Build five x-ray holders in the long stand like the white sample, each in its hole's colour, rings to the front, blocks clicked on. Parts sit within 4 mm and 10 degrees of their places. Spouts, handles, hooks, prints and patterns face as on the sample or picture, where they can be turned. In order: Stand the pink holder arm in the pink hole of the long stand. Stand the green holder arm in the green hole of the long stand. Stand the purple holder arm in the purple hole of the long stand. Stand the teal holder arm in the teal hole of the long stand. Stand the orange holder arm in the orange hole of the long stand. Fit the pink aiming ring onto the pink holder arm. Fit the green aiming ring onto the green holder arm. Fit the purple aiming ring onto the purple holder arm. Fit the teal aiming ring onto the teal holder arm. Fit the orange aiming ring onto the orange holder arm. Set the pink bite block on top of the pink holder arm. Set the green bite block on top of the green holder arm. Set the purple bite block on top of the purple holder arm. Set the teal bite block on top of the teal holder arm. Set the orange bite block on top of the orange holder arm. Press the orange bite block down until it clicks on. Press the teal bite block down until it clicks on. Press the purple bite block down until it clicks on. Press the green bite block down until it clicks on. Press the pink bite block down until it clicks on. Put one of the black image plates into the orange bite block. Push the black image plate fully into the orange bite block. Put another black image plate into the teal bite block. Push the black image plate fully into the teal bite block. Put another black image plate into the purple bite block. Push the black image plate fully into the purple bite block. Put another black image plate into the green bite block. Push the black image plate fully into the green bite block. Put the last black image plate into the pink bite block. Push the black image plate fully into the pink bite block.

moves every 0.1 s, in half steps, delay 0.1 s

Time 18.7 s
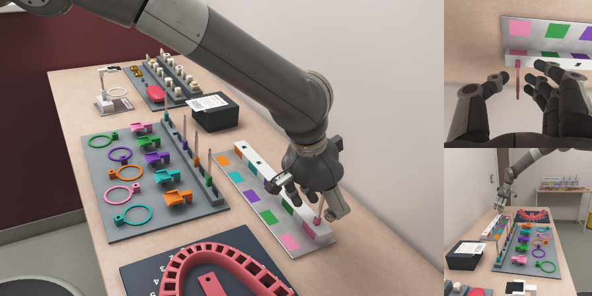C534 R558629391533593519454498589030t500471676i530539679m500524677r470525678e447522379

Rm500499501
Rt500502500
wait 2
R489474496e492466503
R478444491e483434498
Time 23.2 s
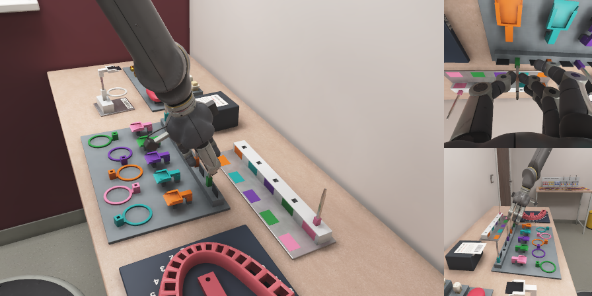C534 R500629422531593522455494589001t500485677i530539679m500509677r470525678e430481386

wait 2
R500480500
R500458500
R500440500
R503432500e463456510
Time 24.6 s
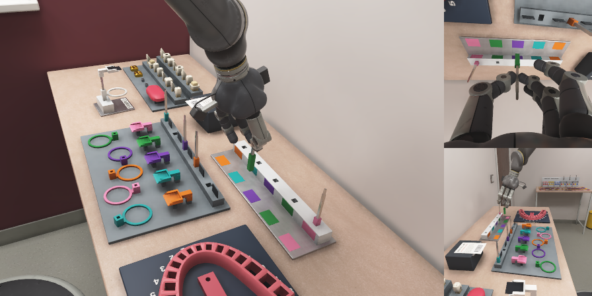C534 R526607415530593522454494589000t500486677i530539679m500509677r470525678e430481385

R591522475e548576504
R577540480
R550548487
R525548494
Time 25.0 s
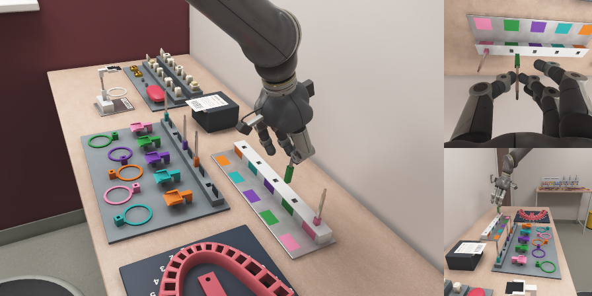C534 R546612410530593522454493589000t500486677i530539679m500509677r470525678e440498385

R509534498
R503520500500498497500
hold
R499502498499500498500
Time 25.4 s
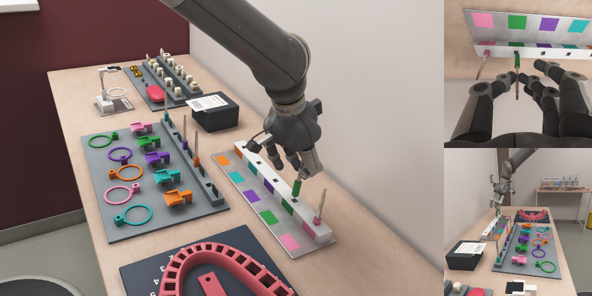C534 R549620409530593523454494588000t500486677i530539679m500509677r470525678e444506385

hold
hold
hold
R500500500
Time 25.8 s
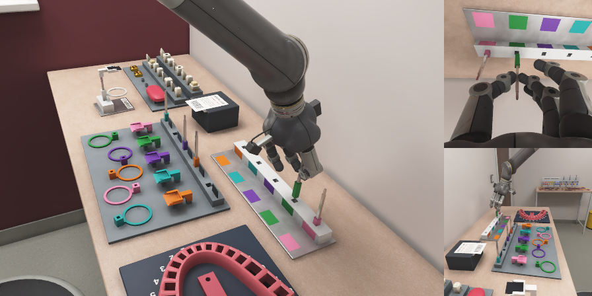C534 R549620409531592522454494588000t500486677i530539679m500509677r470525678e443506385

R501502502
R500504503494500499500
R500506503
R500506503
R499510498
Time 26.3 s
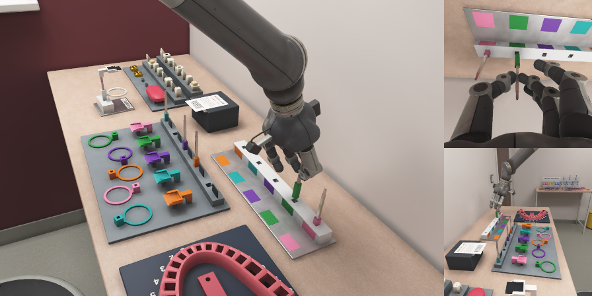C534 R550621410531593520453497588000t500486677i530539679m500509677r470525678e444506387

R499512498
R499516498
R500522500
R500528500
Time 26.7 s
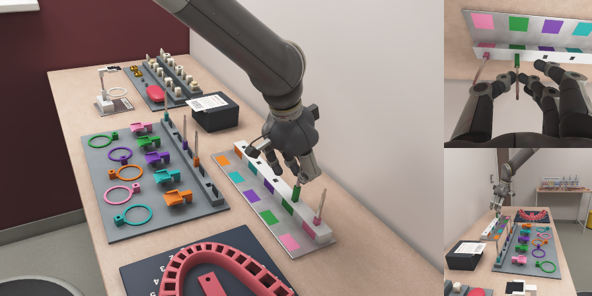C534 R549624410531593520454497589000t500486677i530539679m500509677r470525678e444507387

R500528500
R500520500
R500508500499502498500
hold
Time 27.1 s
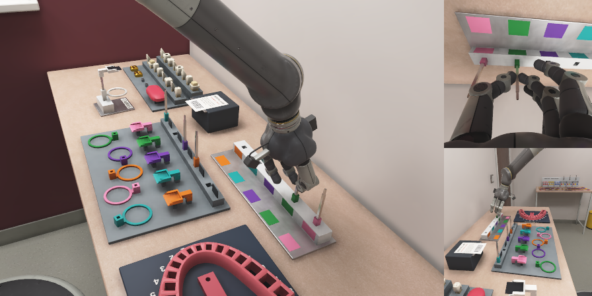C534 R549629410531593520454497588000t500486677i530539679m500509677r470525678e446511387

R497500500500500500500
R500500500
hold
Rt500482499m500511499
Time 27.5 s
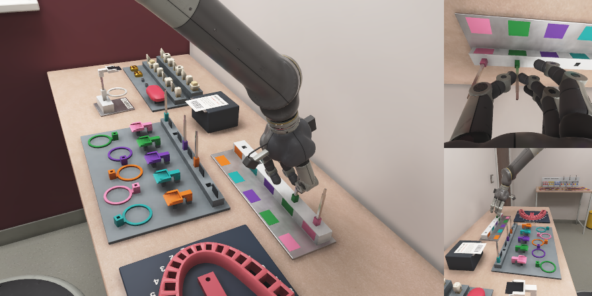C534 R549630410532593519454497589000t500486677i530539679m500509677r470525678e445511387

Rt500482497m500510498
Rt500484496
Rt500489499m500513501
Rt500500501m500507502
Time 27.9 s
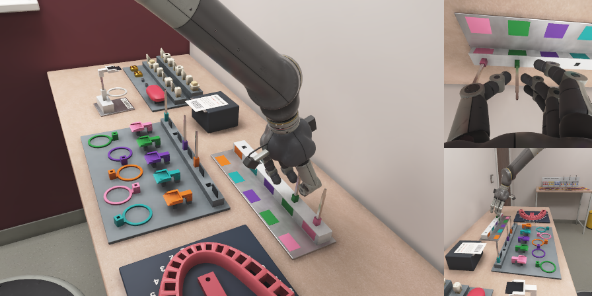C534 R549630410532593519454497589022t500472674i530539679m500517675r470525678e445511387

Rt500504503m500503503
Rt500507502
hold
hold
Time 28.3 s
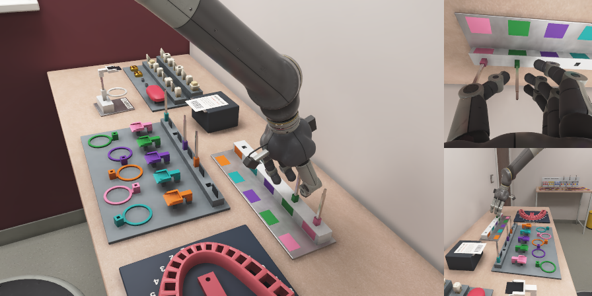C534 R549630410532593519454497589028t500472676i530539679m500523678r470525678e445511387

hold
hold
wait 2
R488470494
R474438489
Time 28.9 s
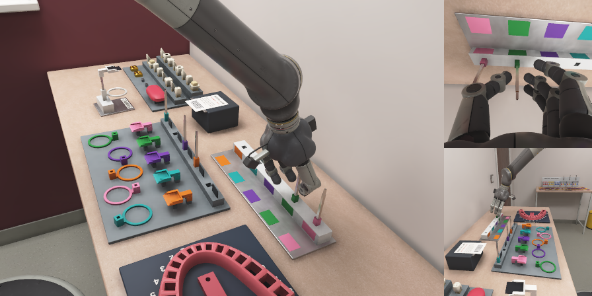C534 R549630410532593519454497589024t500475676i530539679m500522678r470525678e445511387

R459418495
R446422511
R435446536
R426472558501500502500
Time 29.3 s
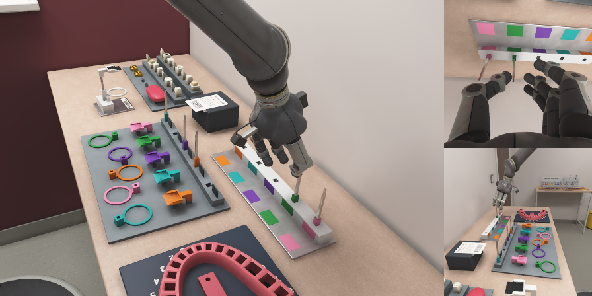C534 R541614409532593519454498589024t500475676i530539679m500522678r470525678e438494385

R421488568
R421492571501502502500e468448544
R421494571e467454547
R422494573501500502500e467458542
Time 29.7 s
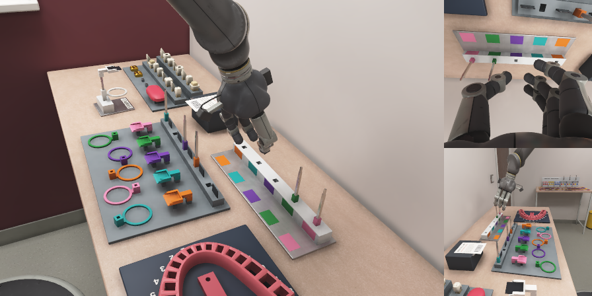C534 R524610423532593520455497589024t500475676i530539679m500522678r470525678e430480392

R422494570e468462541
R422494570502500503500e466464545
R422494570e465468546
R422496570501502502500
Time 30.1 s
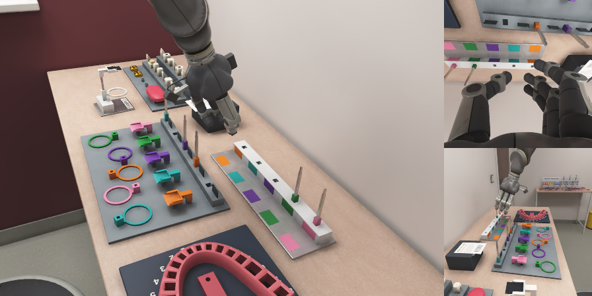C534 R507609438532592521455495589024t500475676i530539679m500522678r470525678e422471401

R421502571
R424510569
R434518562
R447524549
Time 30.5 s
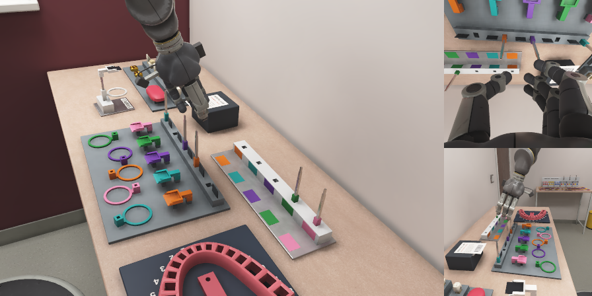C534 R489609454532592521456495590024t500475676i530539679m500522678r470525678e414466413

R469516528
hold
hold
hold
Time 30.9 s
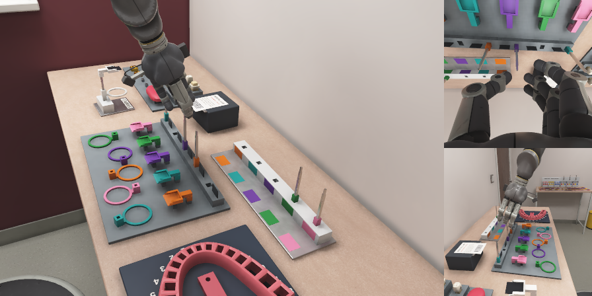C534 R482612461532593521456495590024t500475676i530539679m500522678r470525678e412466420

R500520500
R500542500501498502500
R501558502
R502562499
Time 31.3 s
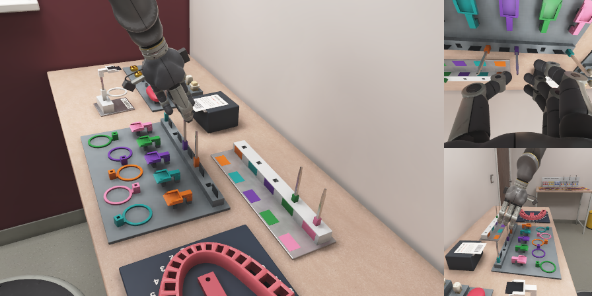C534 R482617461531593521456494589024t500475676i530539679m500522678r470525678e416469419

R500552500
R500536500
R499518498
R499506498
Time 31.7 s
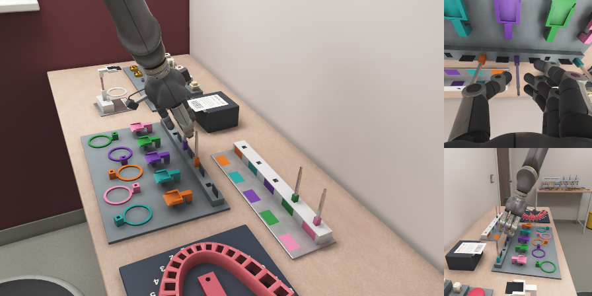C534 R482628461531593522455494589024t500475676i530539679m500522678r470525678e423476421

hold
hold
Rt500511500m500489500
Rt500512500m500484498
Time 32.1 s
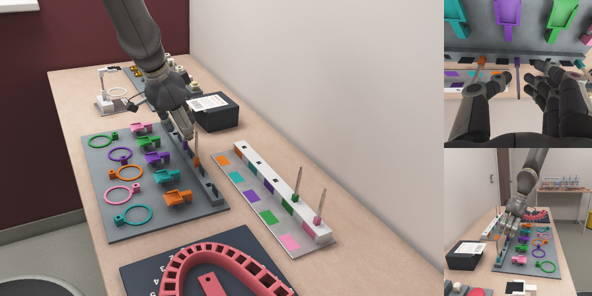C534 R482629461531593522455494589024t500475676i530539679m500522678r470525678e423477421

Rm500485497
hold
Rt500505499m500493497
Rt500507498m500490495
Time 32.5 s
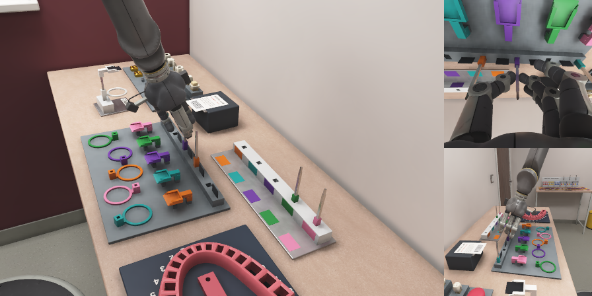C534 R482629461531593522455494589002t500485677i530539679m500510677r470525678e423477421

Rt500509497m500486493
Rt500511497m500483492
Rt500512496m500480490
Rt500513495m500479489
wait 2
R500480500
R500458500
R499440498
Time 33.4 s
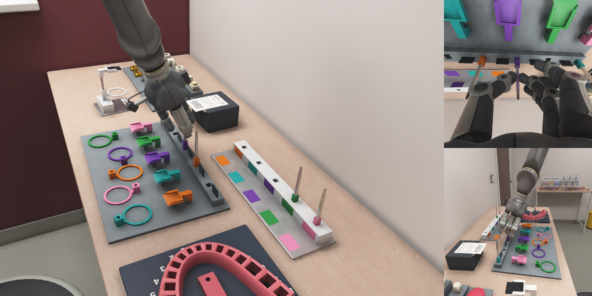C534 R482628461531593522455494589000t500486677i530539679m500510676r470525678e422476421

R502432499
R516426491
R533430481
R558454467
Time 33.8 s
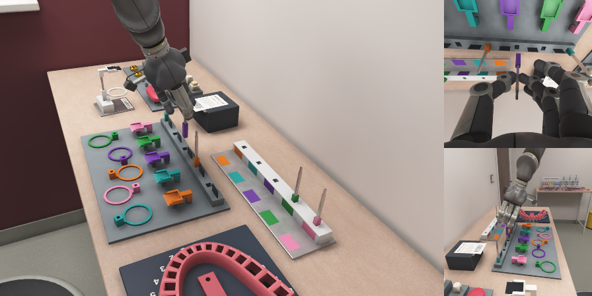C534 R483615460531593522455494589000t500486677i530539679m500510676r470525678e414467417

R577480456e527514465
R586498451500498500500
R586502451
R583502451
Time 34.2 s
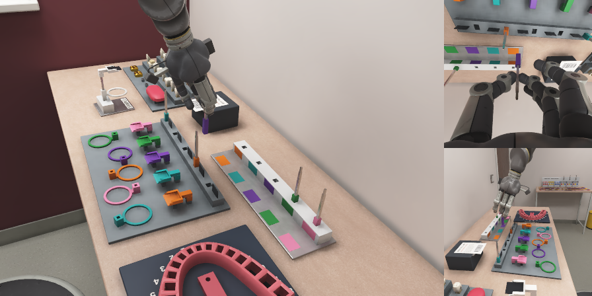C534 R499607451531593522455494589000t500486677i530539679m500510676r470525678e418468409

R582500449
R583502451
R585502450
R583504451
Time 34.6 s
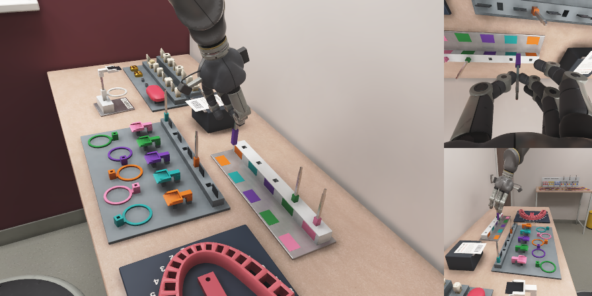C534 R517607441530593522454494589000t500486677i530539679m500510676r470525678e427477401

R580508453
R573524458502498499500e538558484
R559540466e536560488
R537548480e528550491
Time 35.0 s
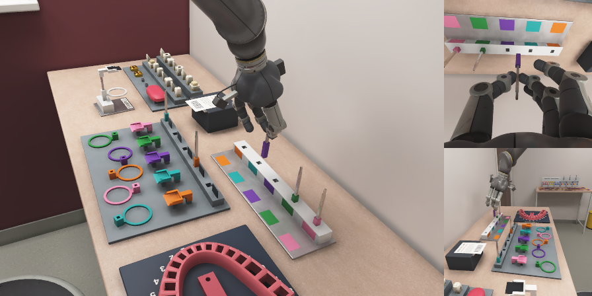C534 R535610430530593522454493589000t500486677i530539679m500510676r470525678e436488396

R517544490e518536494
R506532495e510522497
R503518498e504510499
R500508500499500498500e502504499
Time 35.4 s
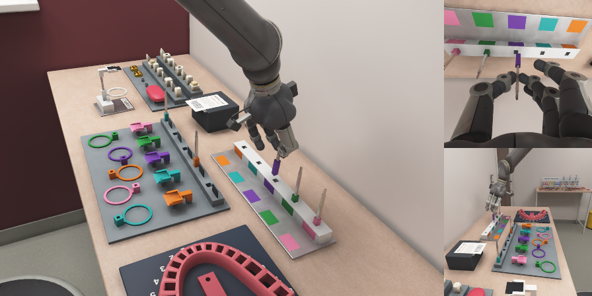C534 R541619427530593523454493588000t500486677i530539679m500510676r470525678e441498395

hold
hold
hold
hold
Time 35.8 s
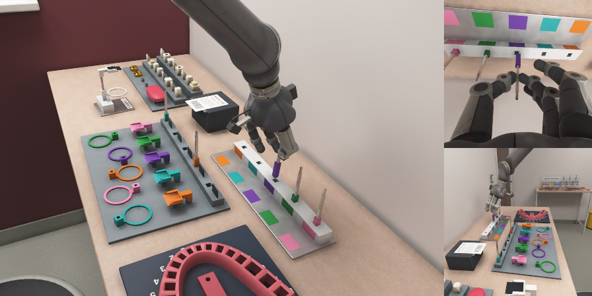C534 R541620427531593522454494588000t500486677i530539679m500510676r470525678e441498395

hold
R498502501493504498500
R500504503488506494500
R501504504
R500506500
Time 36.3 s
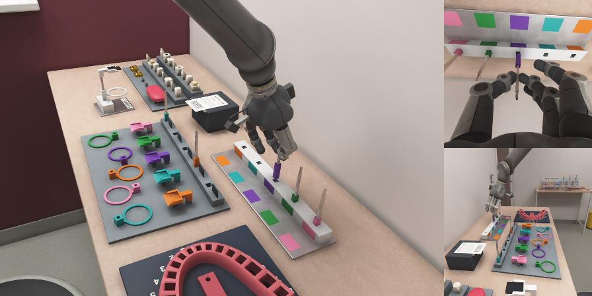C534 R541621428534593517456500590000t500486677i530539679m500510676r470525678e441497399

R499510496
R499514498
R500520503
R500526503
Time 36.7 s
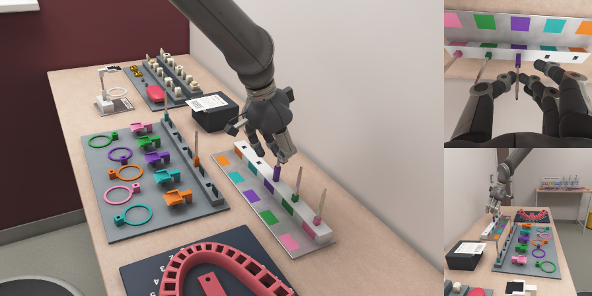C534 R541623427534593517456500590000t500486677i530539679m500510676r470525678e441498400

R500528500
R499524498
R499514498
hold
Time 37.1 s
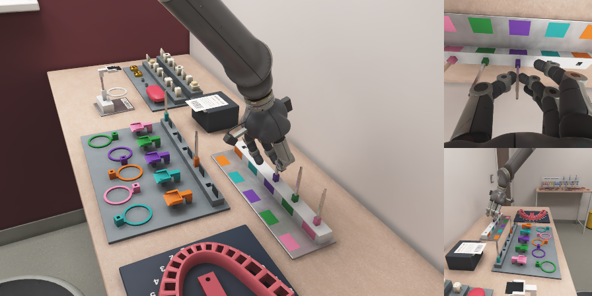C534 R540629427533593517456500590000t500486677i530539679m500510676r470525678e443502400

hold
R500500500
Rt500487500m500512500
Rt500480498m500510498
Rt500483497m500510498
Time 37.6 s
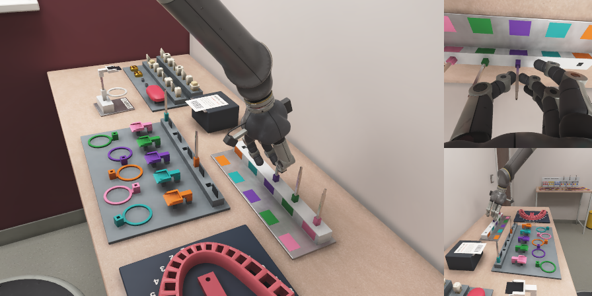C534 R541630427534593517456500590006t500483676i530539679m500512676r470525678e443502400

Rt500486499m500512501
Rt500499501m500506503
Rt500504501m500503503
Rt500507501m500499502
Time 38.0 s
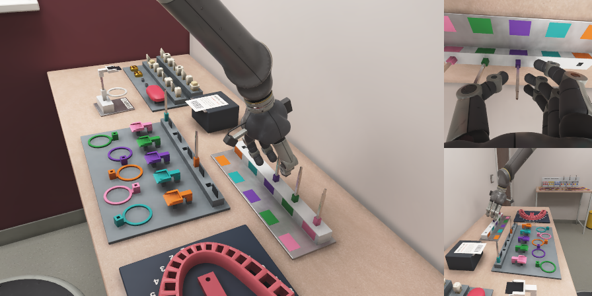C534 R541629427534593517456500590032t500469676i530539679m500524677r470525678e443502400

hold
hold
hold
hold
R489470496
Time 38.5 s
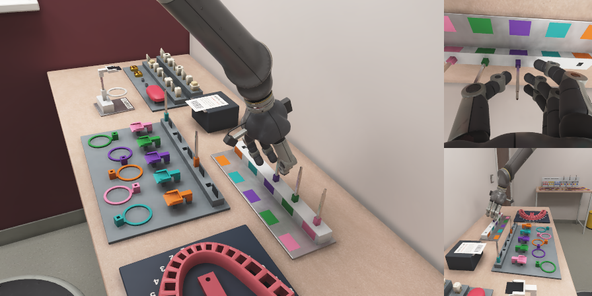C534 R541629427534593517456500590025t500475676i530539679m500523678r470525678e443502400

R476440491
R460420497
R448424511
R440446537
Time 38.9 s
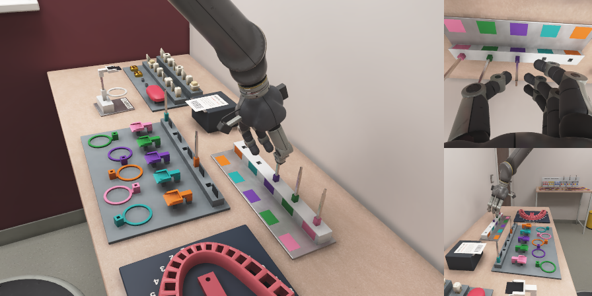C534 R536619426534592517456500590025t500475676i530539679m500523678r470525678e438492398

R432472560
R429488572501500502500
R429494575502500503500
R429496575
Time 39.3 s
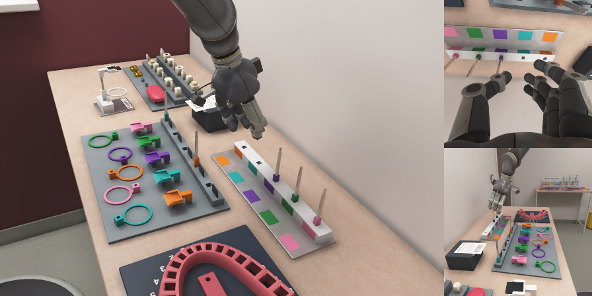C534 R521610438534592517456500590025t500475676i530539679m500523678r470525678e429479404

R430496574
R432496576501500502500e465474556
R432496576e463478555
R432494576501500502500e461480551
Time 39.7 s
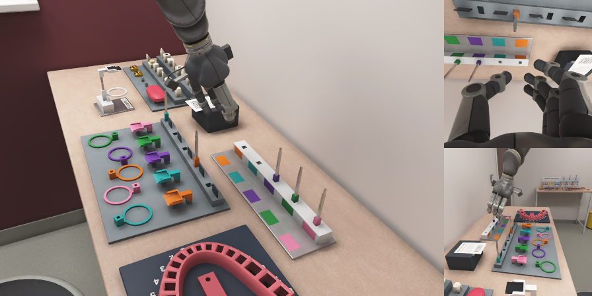C534 R506610454533593518456498590025t500475676i530539679m500523678r470525678e421473415

R430496574501500502500e461482551
R430496577503500500500e459484553
R432496576503500500500e457486552
R430496574e454488552
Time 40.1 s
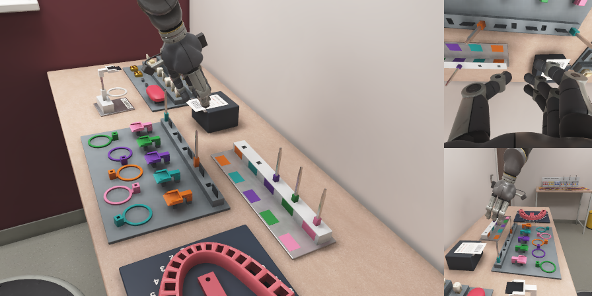C534 R490609471533592520456496590024t500475676i530539679m500523678r470525678e412469427

R430496574501500502500e454492552
R432502576e455496553
R432510573501500502500e457502557
R440520564e463510555
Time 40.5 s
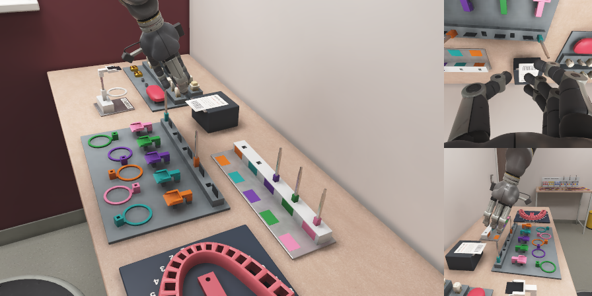C534 R475608488532592521456495590024t500475676i530539679m500523678r470525678e402467439

R452524553e473514547
R473516530e485510526
Re496502508
hold
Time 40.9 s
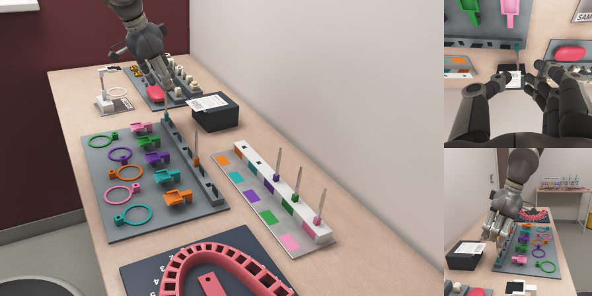C534 R464612499532593521456495590024t500475676i530539679m500523678r470525678e396469448

hold
R500520500
R500540500500500503500
R500558500
